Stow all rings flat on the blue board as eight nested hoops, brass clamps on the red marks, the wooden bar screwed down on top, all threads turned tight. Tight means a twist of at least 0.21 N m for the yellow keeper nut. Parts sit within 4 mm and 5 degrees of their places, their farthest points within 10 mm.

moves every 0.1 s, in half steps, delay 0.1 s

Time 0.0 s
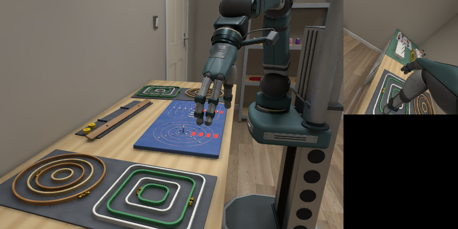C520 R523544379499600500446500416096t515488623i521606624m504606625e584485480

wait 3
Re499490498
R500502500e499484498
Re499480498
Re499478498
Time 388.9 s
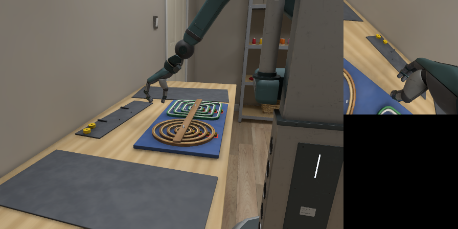C520 R480577512500600499403501526038t515520624i521574625m504573625e566458494

R402496546501502502500
R401496549501502502500
R401496549501502502500
R404496550501502502500
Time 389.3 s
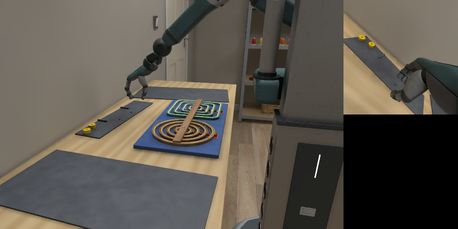C520 R458576521500600499404501527038t515520624i521574625m504573625e556472498

R407498549
R426498542
R451498528501500502500
R472498515
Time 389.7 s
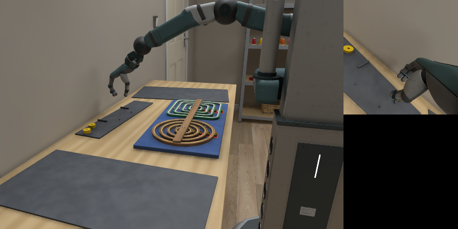C520 R439575531501600500404501529038t515520624i521574625m504573625e548493503

hold
R497500503501500502500
R500498500
hold
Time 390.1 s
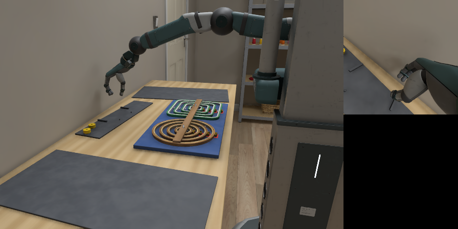C520 R436575533500600500404500529038t515520624i521574625m504573625e546500504

hold
hold
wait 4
R502498499 B496500498
B483500491
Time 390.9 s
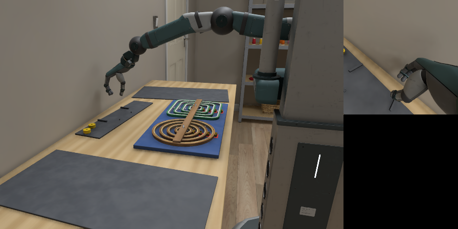C520 R435575533500600500404500529038t515520624i521574625m504573625e546500503

B467501482
B455501476
R499500498 B451501475
R501500502 B456501477
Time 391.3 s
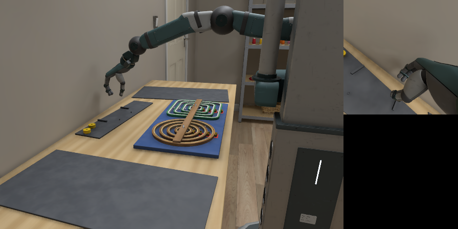C520 R436575530500600500406500533038t515520624i521574625m504573625e545499495

B469501482
R501500504 B484500492
R501500502 B489500504
B478500514
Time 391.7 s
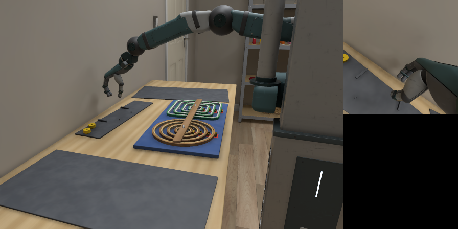C520 R435575526500600500408500538038t515520624i521574625m504573625e542499486

B462499522
R496498489 B453499527
B453499525
B461499520
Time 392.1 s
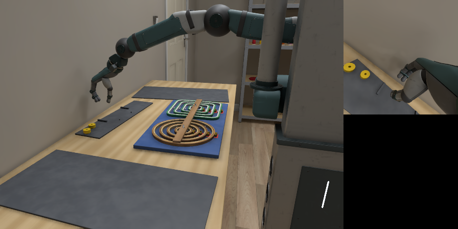C520 R427575506500600500406500534038t515520624i521574625m504573625e535500468

R505500507 B476500513
hold
R502498506
hold
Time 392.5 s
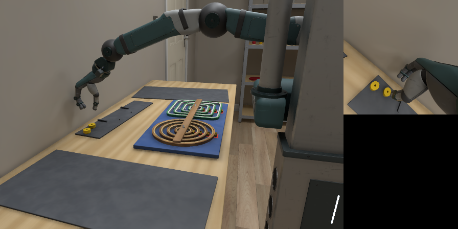C520 R420575483500600501404500529038t515520624i521574625m504573625e531499454

hold
hold
hold
hold
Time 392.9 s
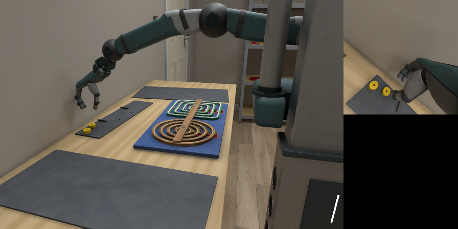C520 R420575484500600500404500529038t515520624i521574625m504573625e531499455

hold
hold
hold
hold
R500514500
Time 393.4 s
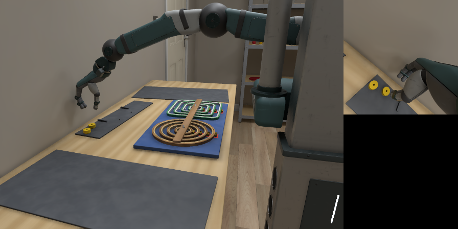C520 R420575484500600500404500529038t515520624i521574625m504573625e531499455

R499530503
R500552504
R500566504
R499564503
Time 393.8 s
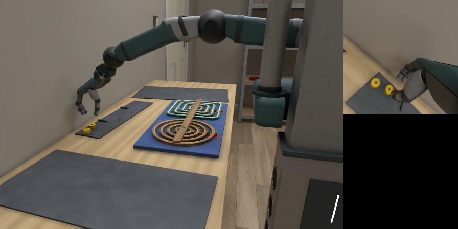C520 R420583485500600500404500529038t515520624i521574625m504573625e530504455

R498550501500500500500
R500534500
R502524499
R500512500
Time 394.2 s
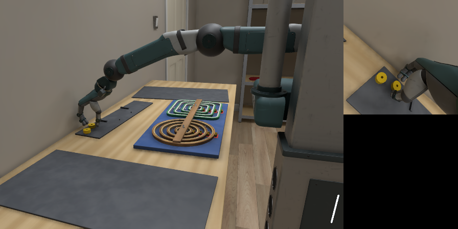C520 R420593485500600500404500529038t515520624i521574625m504573625e529513455

hold
hold
Rt500505500i500495500m500495500
hold
